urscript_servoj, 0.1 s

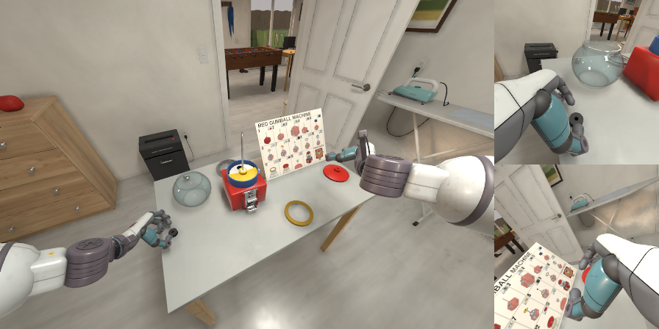R joints 113 74 -99 132 14 -73 160, 718 -334 1003, 74 35 -57, 43 -91 0, 28, tips 24 25 133, 24 92 135, 9 55 93. L joints 105 84 -122 131 -7 -34 138, 534 295 766, 21 -55 -81, -93 -36 1, 27, tips 24 -25 133, 25 -91 135, 9 -55 93. Torso joints 419. Base. Head 0 41. Camera 226 0 1378, 75 0 -66, 0 -100 0
servoj([1.9649, 1.2976, -1.7293, 2.2999, 0.2471, -1.2739, 2.7932]) # right
rq_move(195) # right
set_thumb([0.024, 0.025, 0.133]) # right
set_index([0.024, 0.092, 0.135]) # right
set_middle([0.009, 0.055, 0.093]) # right
servoj([1.8356, 1.4605, -2.1268, 2.2827, -0.1281, -0.5910, 2.4113]) # left
rq_move(196) # left
set_thumb([0.024, -0.025, 0.133]) # left
set_index([0.025, -0.091, 0.135]) # left
set_middle([0.009, -0.055, 0.093]) # left
set_torso([0.419])
set_base([0.000, 0.000, 0.0000])
set_head([0.0017, 0.7220])

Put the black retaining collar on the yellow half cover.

rq_move(194) # right
set_middle([0.009, 0.054, 0.092]) # right
servoj([1.7931, 1.4231, -2.1186, 2.2527, -0.1875, -0.6015, 2.4697]) # left
set_index([0.024, -0.092, 0.135]) # left
set_middle([0.009, -0.055, 0.092]) # left
set_base([0.000, 0.000, -0.0001])
set_head([0.0029, 0.7221])
